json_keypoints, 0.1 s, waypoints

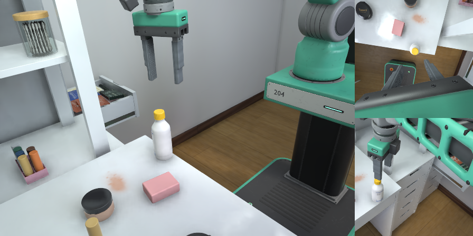R 557 -140 220, 0 0 -100, 38 -93 0, 60. Camera 915 342 438, -55 -68 -49, -76 65 -6
{"arm": {"points": [556.6, -139.8, 339.6, 541.5, -102.9, 219.6, 571.7, -176.5, 219.6]}}

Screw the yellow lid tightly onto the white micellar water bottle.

{"done": true}
